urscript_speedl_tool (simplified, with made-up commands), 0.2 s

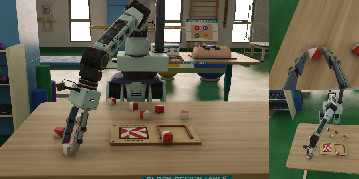R -201 406 862, -28 94 -21, -60 0 80, 56. Base. Camera 446, 0 26 97, 100 -1 0

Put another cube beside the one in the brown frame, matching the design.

speedl(in_tool([-0.005, -0.001, 0.018, 0.00, 0.00, 0.00]), a=5)
rq_move(151)
set_base([0.000, 0.000, 0.00])
